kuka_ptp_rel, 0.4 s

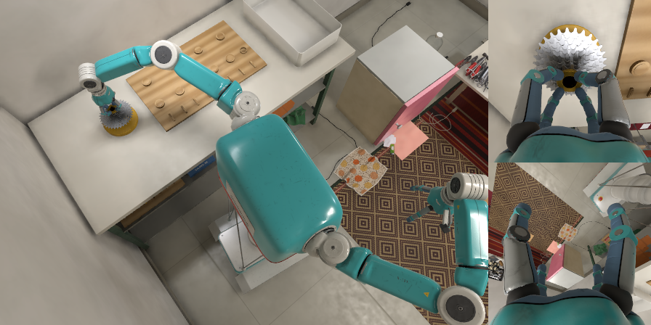R joints 113 84 -81 114 -60 98 145, 375 -304 282, 0 0 -100, 0 100 0, 126, tips 0 -73 123, 72 0 123, 0 72 123, -72 0 123. L joints 87 132 118 58 59 76 -117, -364 644 116, 0 1 -100, 68 73 1, 27, tips 0 19 121, 21 0 122, 0 -22 122, -22 0 122. Torso joints 385. Base. Camera -237 -268 1332, 17 33 -93, 87 -49 -1

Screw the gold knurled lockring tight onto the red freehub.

R: PTP_REL {A1 0.03, A2 -0.03, A3 0.00, A4 0.03, A5 0.01, A6 0.00, A7 0.06}
L: PTP_REL {A1 0.24, A2 -0.13, A3 0.07, A4 0.41, A5 0.00, A6 -0.44, A7 -0.13}
L: GRIP(11.7)
L: SET_thumb({thumb_x 0.0, thumb_y 6.2, thumb_z 3.9})
L: SET_index({index_x 7.1, index_y -1.0, index_z 5.7})
L: SET_middle({middle_x 0.0, middle_y -7.2, middle_z 6.5})
L: SET_ring({ring_x -6.6, ring_y -1.0, ring_z 6.0})
